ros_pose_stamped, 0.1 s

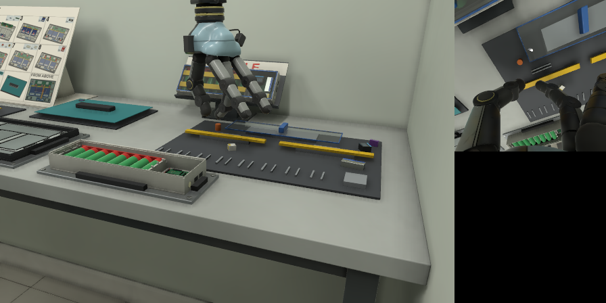R 759 249 68, 2 -5 -100, 36 -93 5, 19, tips 0 -22 176, 30 124 157, 0 20 178, -30 125 157. Base. Camera 467 -522 269, 37 86 -34, 92 -39 2
pose: {position: {x: 0.7595, y: 0.2487, z: 0.0685}, orientation: {x: 0.983, y: 0.184, z: 0.007, w: 0.026}}
gripper: {position: 0.0195}
thumb: {thumb_x: 0.0000, thumb_y: -0.0224, thumb_z: 0.1762}
index: {index_x: 0.0303, index_y: 0.1245, index_z: 0.1572}
middle: {middle_x: 0.0000, middle_y: 0.0204, middle_z: 0.1780}
ring: {ring_x: -0.0303, ring_y: 0.1247, ring_z: 0.1570}
base: {forward: 0.0000, left: 0.0000, turn_left: 0.000}

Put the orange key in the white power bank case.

pose: {position: {x: 0.7749, y: 0.2707, z: 0.0625}, orientation: {x: 0.999, y: -0.005, z: 0.002, w: 0.033}}
gripper: {position: 0.0197}
thumb: {thumb_x: 0.0000, thumb_y: -0.0225, thumb_z: 0.1761}
index: {index_x: 0.0303, index_y: 0.1247, index_z: 0.1573}
middle: {middle_x: 0.0000, middle_y: 0.0205, middle_z: 0.1779}
ring: {ring_x: -0.0303, ring_y: 0.1249, ring_z: 0.1572}
base: {forward: -0.0001, left: 0.0001, turn_left: 0.000}
